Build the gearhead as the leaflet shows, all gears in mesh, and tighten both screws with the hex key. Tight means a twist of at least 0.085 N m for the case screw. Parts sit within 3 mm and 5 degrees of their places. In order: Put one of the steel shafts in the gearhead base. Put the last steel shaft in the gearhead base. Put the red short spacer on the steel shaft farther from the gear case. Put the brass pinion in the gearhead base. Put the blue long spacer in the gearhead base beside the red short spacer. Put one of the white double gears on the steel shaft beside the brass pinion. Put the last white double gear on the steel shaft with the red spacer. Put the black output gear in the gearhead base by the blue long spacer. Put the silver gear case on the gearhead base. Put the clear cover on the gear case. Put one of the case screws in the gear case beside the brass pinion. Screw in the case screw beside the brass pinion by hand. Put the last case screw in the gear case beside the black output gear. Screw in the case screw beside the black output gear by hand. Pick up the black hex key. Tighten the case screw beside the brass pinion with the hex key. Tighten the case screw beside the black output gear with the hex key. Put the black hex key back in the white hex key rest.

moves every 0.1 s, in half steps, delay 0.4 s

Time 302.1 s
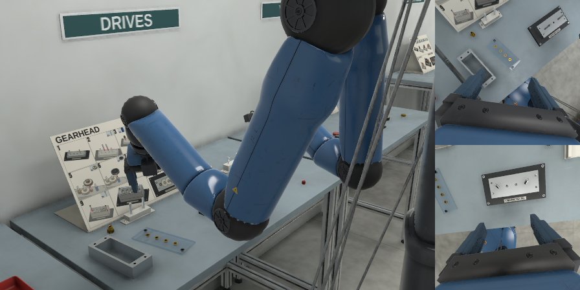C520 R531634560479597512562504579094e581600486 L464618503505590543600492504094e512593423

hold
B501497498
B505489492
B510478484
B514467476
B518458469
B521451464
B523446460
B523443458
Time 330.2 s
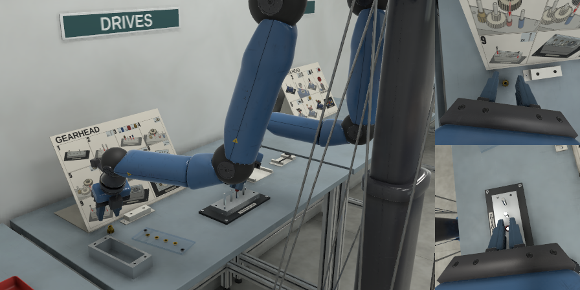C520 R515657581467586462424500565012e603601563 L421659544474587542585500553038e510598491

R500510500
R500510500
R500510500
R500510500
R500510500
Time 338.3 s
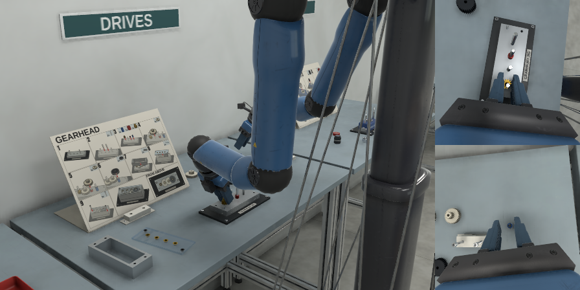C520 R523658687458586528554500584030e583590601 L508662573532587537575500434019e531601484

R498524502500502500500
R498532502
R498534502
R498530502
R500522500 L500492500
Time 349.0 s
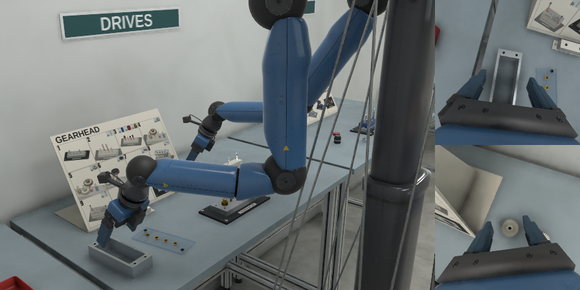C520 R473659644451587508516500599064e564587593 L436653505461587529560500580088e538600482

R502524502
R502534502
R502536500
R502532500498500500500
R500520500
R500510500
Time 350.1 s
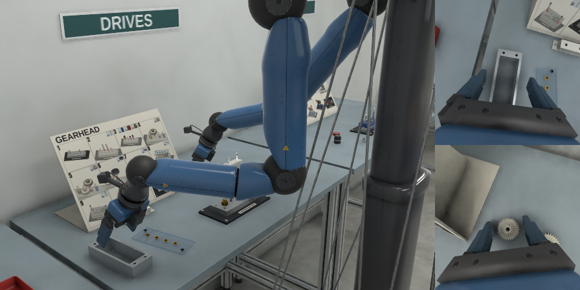C520 R474669644451587507516500599064e560584596 L436653505461587529560500580088e538600482

hold
hold
hold
hold
hold
R500492500
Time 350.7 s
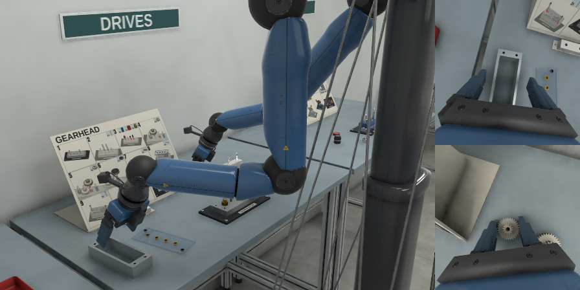C520 R474669644451587507516501599047e560584596 L436653505461587529560500580088e538600482

R502484500
R505474493500498500500
R507464484502496500500
R517462469502488498500
R528466450499480496500
R536472431499472494500
R544478415501466494500
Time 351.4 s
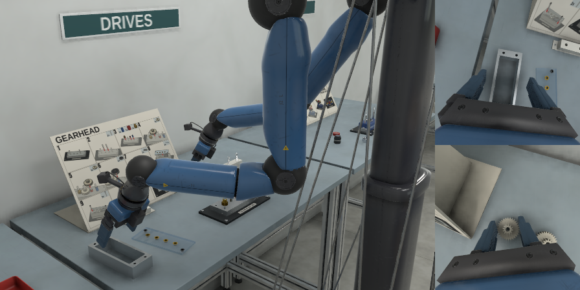C520 R474666643451587507515500599046e563586594 L436653505461587529560500580088e538600482

R549482408499464496500
R549484408497464496500
R549484408497462496500
R549484408498462498500
R549484408498462500500
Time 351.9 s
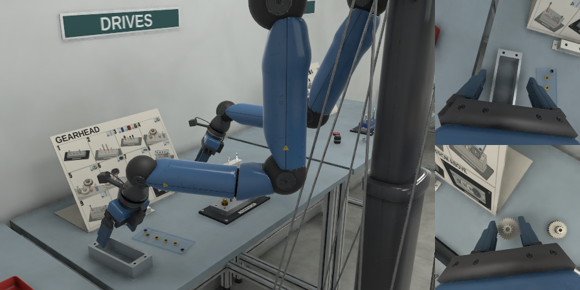C520 R484657625454589497491499600046e574594583 L436653505461587529560500580088e538600482

R548482406498462500500
R548482406496462503500
R547484410494462503500
R542488417494466503500
R536496431497472505500
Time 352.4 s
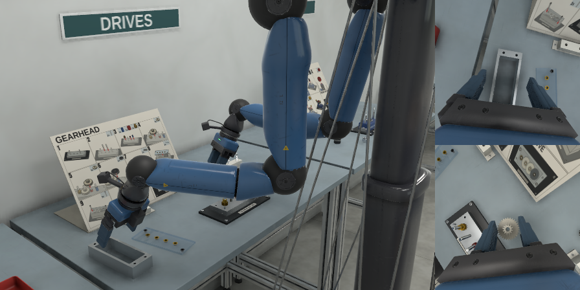C520 R496652603459589482461500592046e589599572 L436653505461587529560500580088e538600482

R525506449497480505500
R517514469496488503500
R507514484498494500500
R502512498
hold
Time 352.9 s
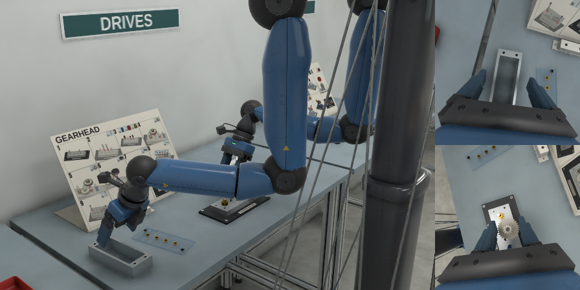C520 R509649578464587467432500573046e601601564 L436653505461587529560500580088e538600482

hold
hold
hold
hold
R500502498
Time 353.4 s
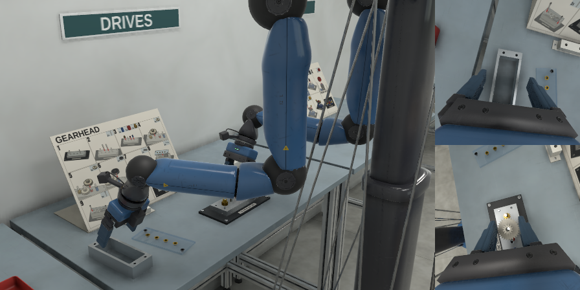C520 R510652575465587465429501571046e603601563 L436653505461587529560500580088e538600482

R500506498
R502510500
R502510500
R500510500
R500510500
R500508500
R500508500
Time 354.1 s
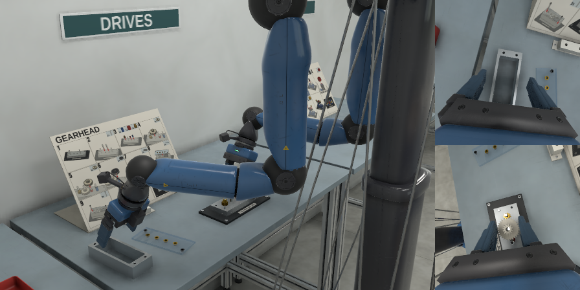C520 R510653575465587464429501571046e603601563 L436653505461587529560500580088e538600482

R500510500
R500510500
R500510500
R500508500
R500508500
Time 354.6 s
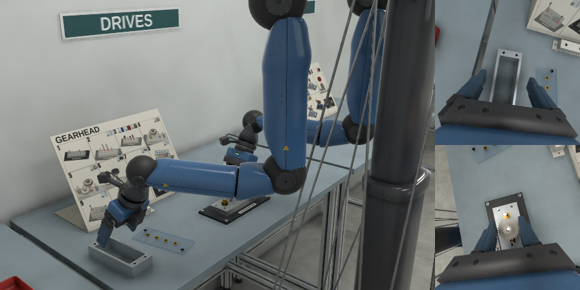C520 R510656575465587464429501571046e603601563 L436653505461587529560500580088e538600482

R500510500
R500510500
R500510500
R500510500
R500508500
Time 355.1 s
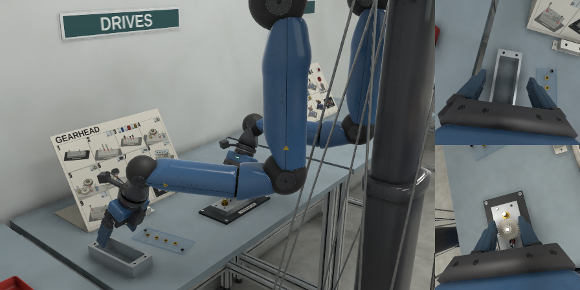C520 R510659575465587464429501571046e603601564 L436653505461587529560500580088e538600482

R500508500
R500510500
R500508500
hold
hold
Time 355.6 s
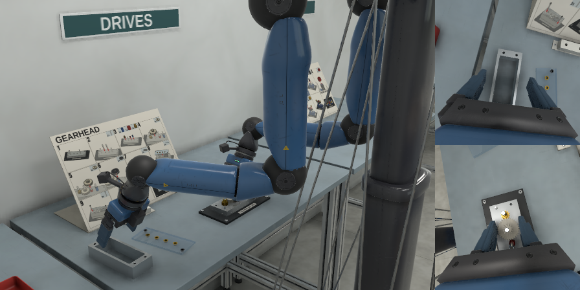C520 R510662575465587464429501571046e603601564 L436653505461587529560500580088e538600482

R500502500500500500514
R500502500500500500513
hold
R500500500
hold
hold
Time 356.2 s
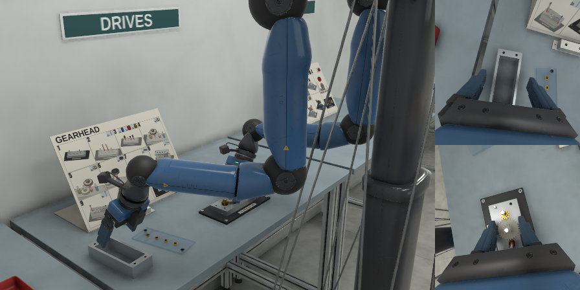C520 R510663575465587464429501571046e603601564 L436653505461587529560500580088e538600482

R502496500
R502488500
R500474500
R500458500
R499450504
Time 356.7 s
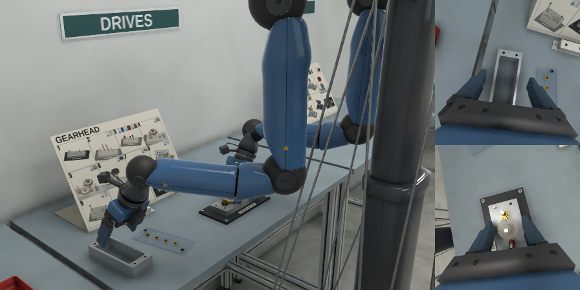C520 R510663575465587465429501571059e603601564 L436653505461587529560500580088e538600482

R496450513500504498500
R491458532502510498500
R484474556504518497500
R478490579501526496505
R474502596501530496500
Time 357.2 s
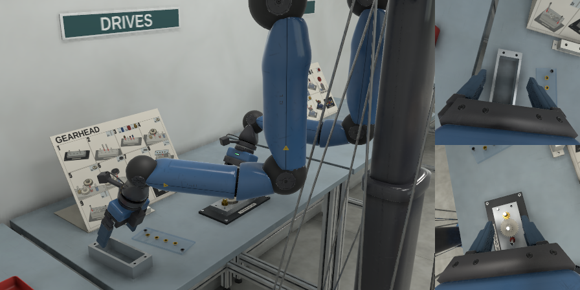C520 R510655576465587465429500571059e603601563 L436653505461587529560500580088e538600482

R470508605503534495500
R470508607504536497500
R470508607504536499500
R470508607504534499500
R470508607502534500500
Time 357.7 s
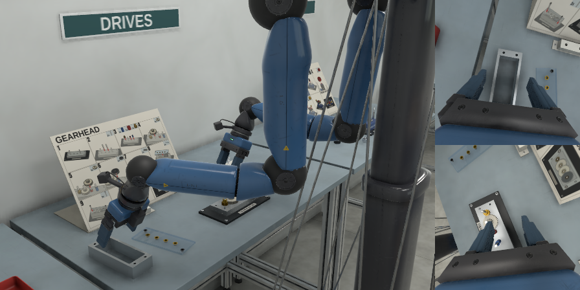C520 R505649593462588473445501583059e596600568 L436653505461587529560500580088e538600482

R471508609502536502500
R470508607503536504500
R470508607501536504500
R472508605501534504500
R474510596501532506500
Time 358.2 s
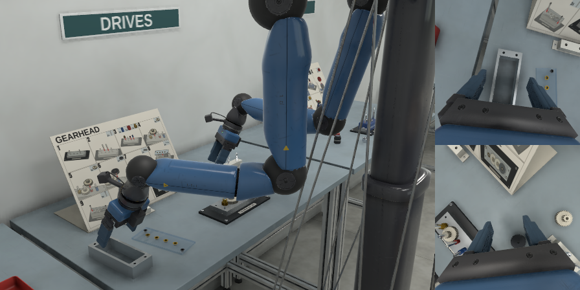C520 R498651620457589487472500596064e584597579 L436653505461587529560500580088e538600482

R479516577501526506500
R487522551501518504500
R493520528502510502500
R496516511
R498510500
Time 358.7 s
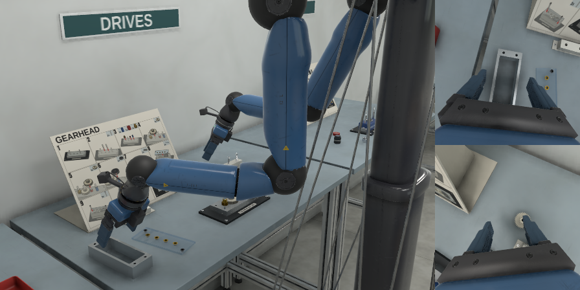C520 R489654652452588503508500600064e573591594 L436653505461587529560500580088e538600482

R500504498
hold
hold
hold
R500506500
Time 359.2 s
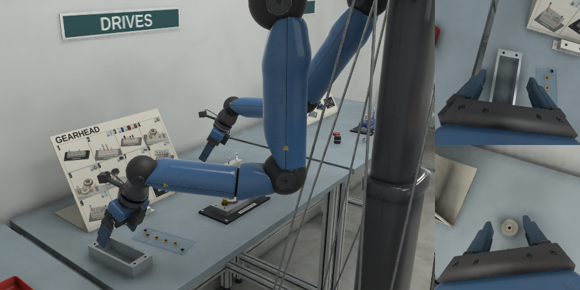C520 R487659660451587508516500599064e569587599 L436653505461587529560500580088e538600482

R500514500
R502524502
R502532502500500502500
R502534500
R502530500
R500520500
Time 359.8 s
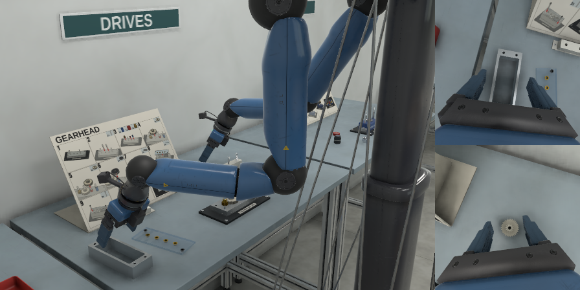C520 R487661660451587508516500599064e569587599 L436653505461587529560500580088e538600482

R500512500
hold
hold
R500498500500500500473
R500500500
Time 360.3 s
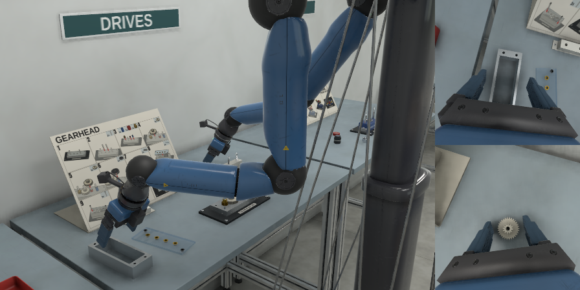C520 R488669660450586508516500599064e566584602 L436653505461587529560500580088e538600482

hold
hold
hold
hold
hold
hold
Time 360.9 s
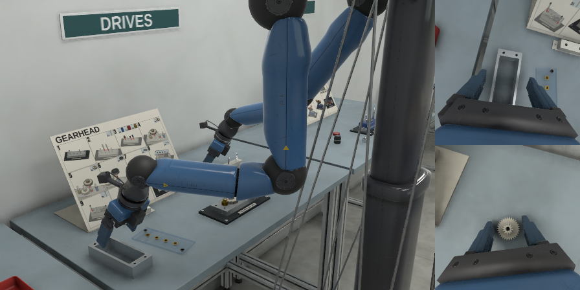C520 R488669660450586508516500599053e566584603 L436653505461587529560500580088e538600482

R500492500
R502482498
R503470491500498500500
R507464482500494498500
R513462461499486496500
R521466437499480496500
R530474417499472496500
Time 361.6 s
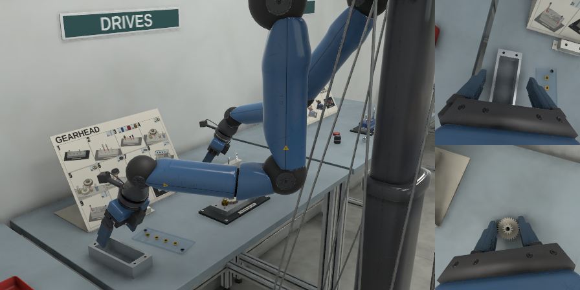C520 R488668660450586508516500599046e567585601 L436653505461587529560500580088e538600482

R536480404499466496500
R535484398499464496500
R534484396499464496500
R536484396498464498500
R537484398498464500500
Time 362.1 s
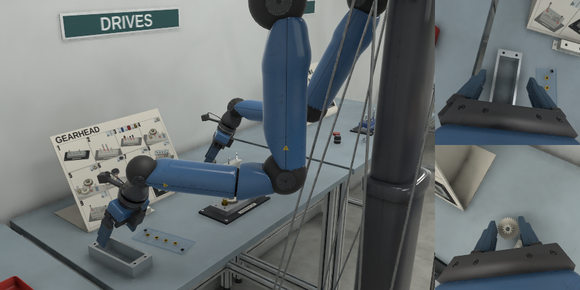C520 R492658647453588501501499600046e576593590 L436653505461587529560500580088e538600482

R537484398498464500500
R536482396496464501500
R536482396496464503500
R535484398497464505500
R532488405495466505500
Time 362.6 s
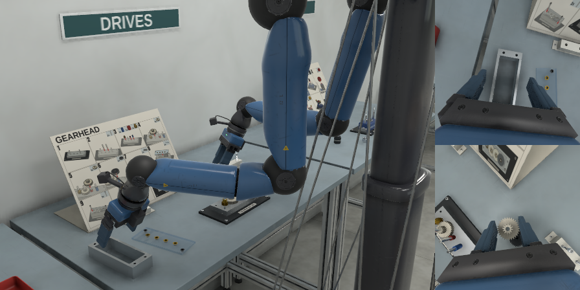C520 R502653618457589486468499595046e589599575 L436653505461587529560500580088e538600482

R528494418494472503500
R522506439496480503500
R514514463498486502500
R507514482
R501512494
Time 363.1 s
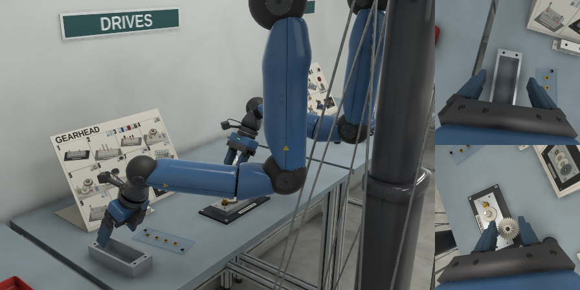C520 R512649591462588471439500579046e601601564 L436653505461587529560500580088e538600482

R500508498
hold
hold
hold
hold
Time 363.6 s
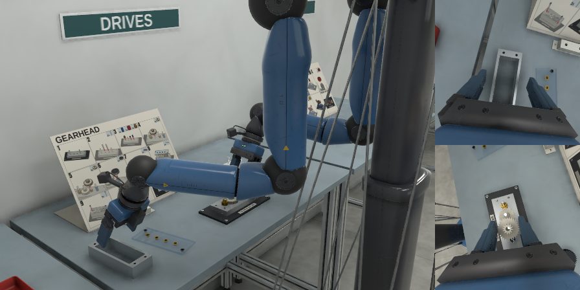C520 R515651581464587465430500572046e606600562 L436653505461587529560500580088e538600482

R500502502
R498506502
R498508500
R500510500
R500510500
R500510500
R500510500
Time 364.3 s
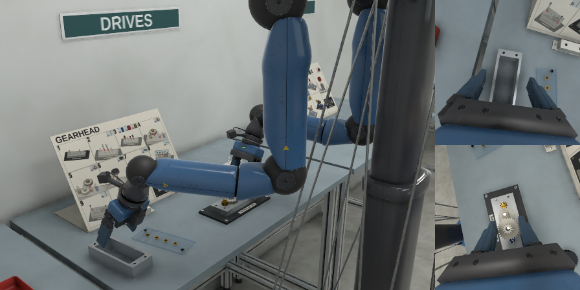C520 R515653582464587465431500572046e606600562 L436653505461587529560500580088e538600482

R500510500
R500510500
R500510500
R500510500
R500512500
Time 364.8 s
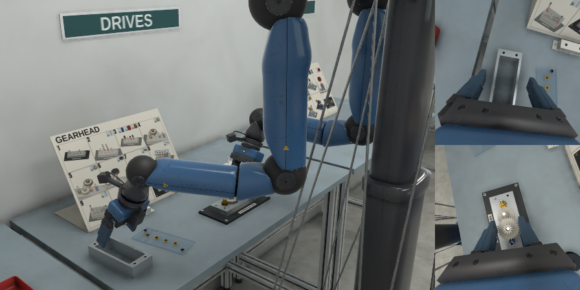C520 R515656581464587465430500572046e605600562 L436653505461587529560500580088e538600482

R500512500
R500510500
R500506500
hold
hold
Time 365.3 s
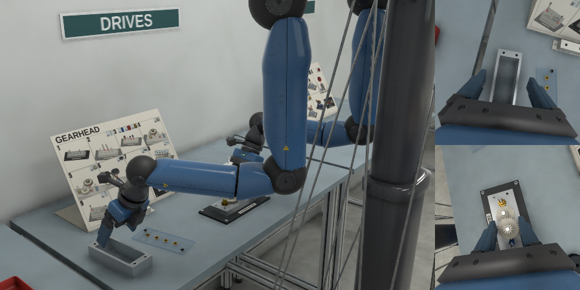C520 R515659581464587465431500572046e605600562 L436653505461587529560500580088e538600482

R502502500500498500515
R502502500500498500513
R500502500500500500500
hold
hold
hold
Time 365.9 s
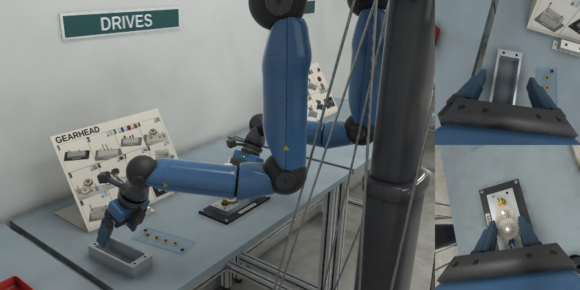C520 R515660581464586465430500571046e605600562 L436653505461587529560500580088e538600482

R500494500
R502488500
R502478500
R500464500
R499458506500504500500
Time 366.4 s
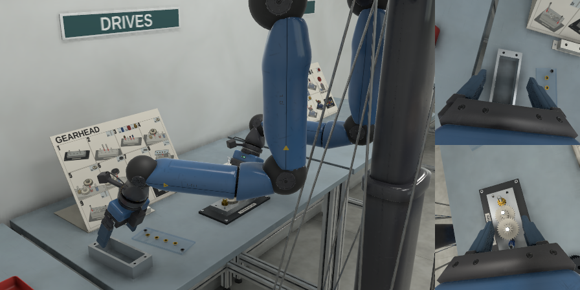C520 R515661581464586465430500571059e605601562 L436653505461587529560500580088e538600482

R497460519500508498500
R495470540501516496505
R491484565503526495500
R488500583503536495500
R487510596501542496500
